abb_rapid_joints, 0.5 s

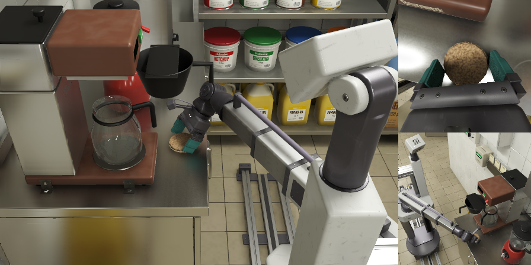R joints -29 127 137 34 -86 -84, 591 419 24, -21 53 -82, 93 37 0, 94. Torso joints 604. Camera -486 386 930, 77 -1 -63, -2 -100 0
MoveAbsJ [-29.1,126.9,136.9,34.4,-86.1,-84.0], vmax, fine, tool0;
g_MoveTo 94.0;
Set_torso [604.2];

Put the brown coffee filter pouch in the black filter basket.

g_MoveTo 66.0;
